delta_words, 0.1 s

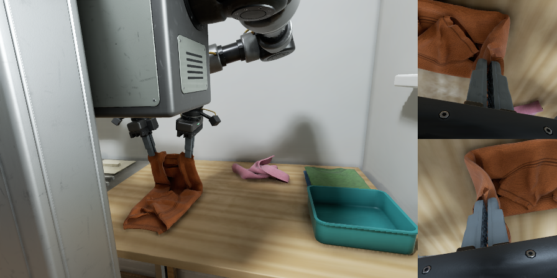R -77 229 757, -14 98 13, -29 9 -95, 4. L -207 229 792, 19 98 4, 27 -9 96, 4. Base. Camera 388, -1 24 97, 100 5 0

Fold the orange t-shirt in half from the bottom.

R left 7 down 3 near 22 tipaway 0 open 1 L left 7 down 4 near 22 tipaway 0 open 3
